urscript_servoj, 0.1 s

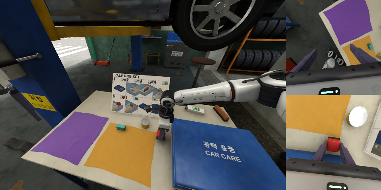R joints 97 34 -117 99 -87 66 -7, 458 -160 43, 0 0 -100, 94 -34 0, 47. L joints 112 74 -87 109 -76 111 -92, 379 380 289, 0 0 -100, 77 -64 0, 128. Torso joints 372. Base. Camera 157 -11 556, 80 -11 -59, -13 -99 0
servoj([1.6977, 0.5856, -2.0455, 1.7319, -1.5270, 1.1541, -0.1165]) # right
rq_move(161) # right
servoj([1.9582, 1.2964, -1.5182, 1.8997, -1.3201, 1.9321, -1.6119]) # left
rq_move(0) # left
set_torso([0.372])
set_base([0.000, 0.000, 0.0000])

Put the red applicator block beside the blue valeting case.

servoj([1.6807, 0.5829, -2.0532, 1.7278, -1.5475, 1.1386, -0.1097]) # right
rq_move(180) # right
set_base([0.000, 0.000, -0.0001])
